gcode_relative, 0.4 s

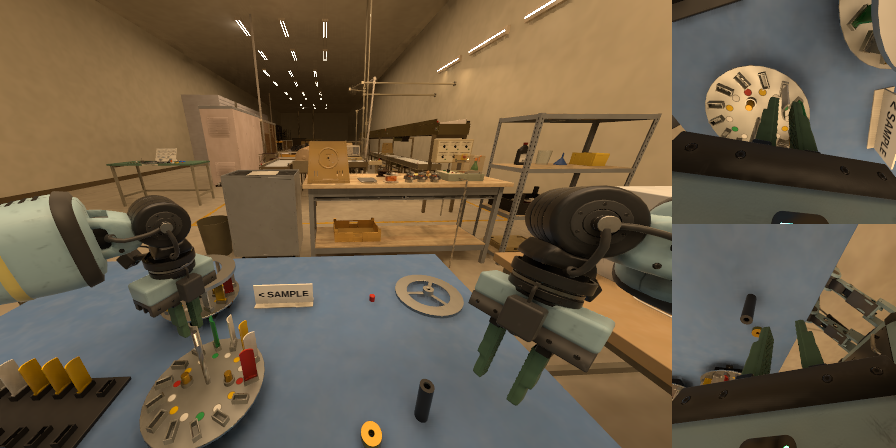R 414 -217 155, -12 24 -96, -87 -49 -1, 28. L 565 253 110, 1 1 -100, 90 -44 0, 14. Base. Camera 228 -4 434, 93 -4 -35, -5 -100 0

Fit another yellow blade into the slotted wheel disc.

T2 G91 G1 X-16.8 Y70.8 Z20.3 A-0.1 B0.4 C-25.1 S22.3
